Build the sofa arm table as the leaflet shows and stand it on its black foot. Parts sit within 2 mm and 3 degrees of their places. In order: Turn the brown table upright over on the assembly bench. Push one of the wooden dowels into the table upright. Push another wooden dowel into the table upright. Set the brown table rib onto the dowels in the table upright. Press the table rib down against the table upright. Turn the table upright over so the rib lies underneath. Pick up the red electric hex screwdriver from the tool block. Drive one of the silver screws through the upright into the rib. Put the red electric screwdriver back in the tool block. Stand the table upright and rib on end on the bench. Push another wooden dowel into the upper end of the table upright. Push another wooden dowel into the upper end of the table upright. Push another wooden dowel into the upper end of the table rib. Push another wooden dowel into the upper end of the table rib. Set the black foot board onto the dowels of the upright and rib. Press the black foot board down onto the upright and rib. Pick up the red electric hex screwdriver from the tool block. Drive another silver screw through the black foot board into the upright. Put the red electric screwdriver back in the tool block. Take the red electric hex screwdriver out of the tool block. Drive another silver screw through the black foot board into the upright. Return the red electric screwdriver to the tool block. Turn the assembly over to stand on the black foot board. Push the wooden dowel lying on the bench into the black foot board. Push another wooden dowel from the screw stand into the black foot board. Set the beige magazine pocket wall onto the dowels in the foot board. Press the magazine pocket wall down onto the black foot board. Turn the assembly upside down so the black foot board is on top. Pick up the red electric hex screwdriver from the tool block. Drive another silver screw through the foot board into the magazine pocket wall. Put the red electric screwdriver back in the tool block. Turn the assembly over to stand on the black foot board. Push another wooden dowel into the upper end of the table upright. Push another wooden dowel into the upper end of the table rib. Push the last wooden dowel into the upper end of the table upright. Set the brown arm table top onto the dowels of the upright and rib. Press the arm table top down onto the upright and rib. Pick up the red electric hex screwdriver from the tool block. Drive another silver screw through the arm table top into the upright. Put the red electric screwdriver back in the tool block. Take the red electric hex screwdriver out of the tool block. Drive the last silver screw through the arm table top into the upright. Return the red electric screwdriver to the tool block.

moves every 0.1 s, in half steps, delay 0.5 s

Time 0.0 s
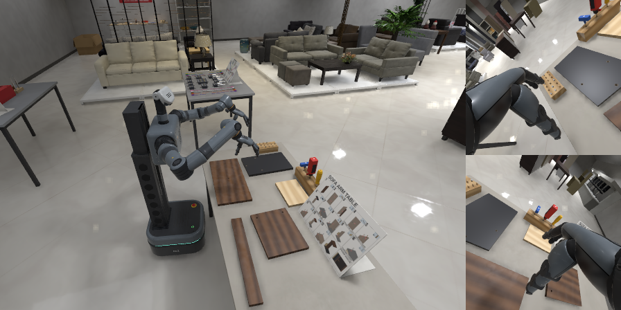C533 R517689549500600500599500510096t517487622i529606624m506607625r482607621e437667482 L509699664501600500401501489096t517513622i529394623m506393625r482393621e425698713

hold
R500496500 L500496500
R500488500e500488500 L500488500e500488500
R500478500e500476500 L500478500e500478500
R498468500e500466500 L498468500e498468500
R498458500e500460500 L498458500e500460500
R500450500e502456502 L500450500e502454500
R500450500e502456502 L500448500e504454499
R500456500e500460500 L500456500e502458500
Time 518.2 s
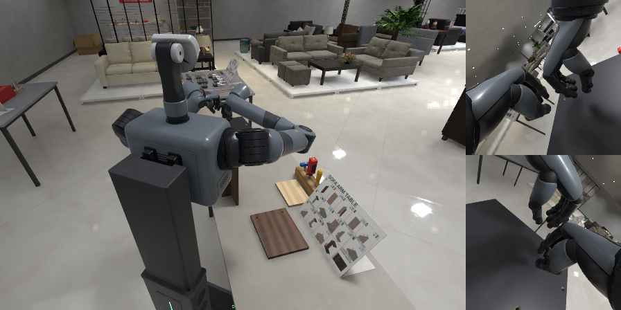C533 R489630540495599511463488592011t517533624i525560624m506560624r486561621e562608450 L475619551511594533439533428010t516467623i525440624m506440624r486439621e402646483

R506500430500536500500 L499540496
R510502421499536498500 L499514496
R510510429499532498500
R508518444498524499500
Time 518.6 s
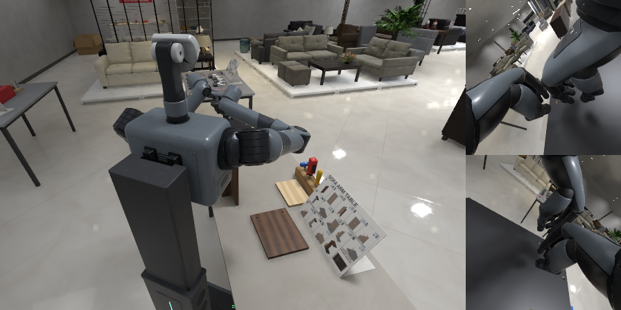C533 R489630539498599512490488599011t517533624i525560624m506560624r486561621e559610452 L481624555509599510431513429010t516467623i525440624m506440624r486439621e409639491

R504516470498512499500
hold
hold
hold
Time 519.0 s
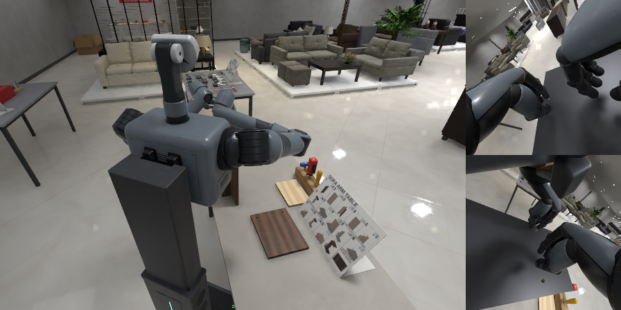C533 R491630523502599513521487597011t517533624i525560624m506560624r486561621e560614449 L481632556509599508431512429010t516467623i525440624m506440624r486439621e407642487

R500508494 L502508499
R504516491 L506516498
R506520490 L508520500
R506520492 L507518502
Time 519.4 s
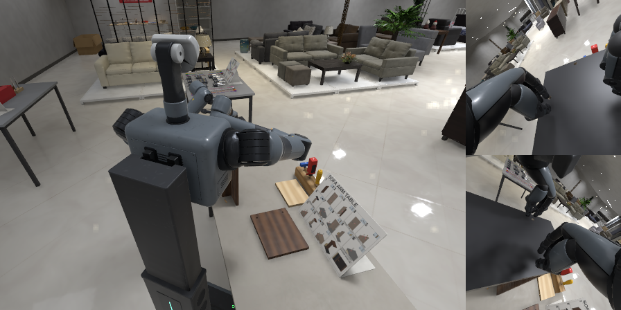C533 R492633518503599513529487595011t517533624i525560624m506560624r486561621e560616448 L481632556509599508431512429010t516467623i525440624m506440624r486439621e407642487

R503516495 L504516501
R502512499 L502514499
R500512500 L500514500
R501516502 L501518502t501500501
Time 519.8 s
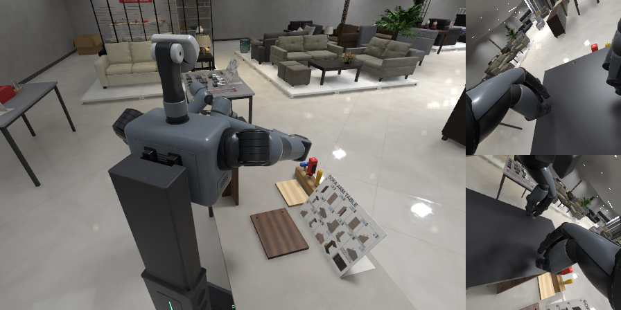C533 R492635517504599512528487595011t517533624i525560624m506560624r486561621e561617447 L481634556509599508431512429010t516467623i525440624m506440624r486439621e407643487

R503520505 L503522505
R504524507t501497500e503500497 L503526505
R505526509 L504530507t502503501
R505530509t501495501 L505534509t502505502
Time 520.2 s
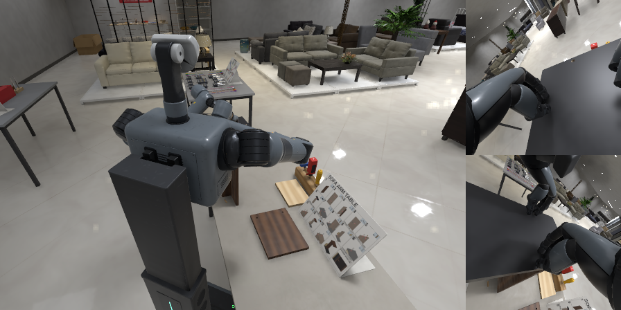C533 R493638516503599513528487595009t517534624i525560624m506560624r486561621e562618445 L482637556509599509431513429010t516466623i525440624m506440624r486439621e407644486

R503532512t501494502 L505536511t502506502
R504534514t501492503 L505540511t502507502
R504538515t502491503 L506544513t503508502
R506540515t502490503 L507546512t503509502
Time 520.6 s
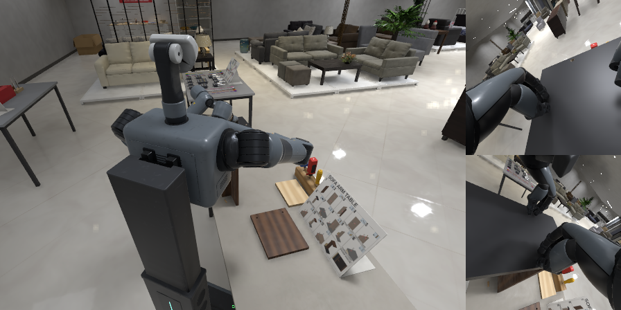C533 R493638515503599513528486595007t516537622i525560624m506560624r486561621e562618444 L482637555509599510431513429006t516463623i525440624m506440624r486439621e407644485

R507544517t503489503 L508548514t503510503
R507546517t503488504 L508552514t503511503
R507548517t503487504 Lt503512504
Rt503485505 L509552516t504514504
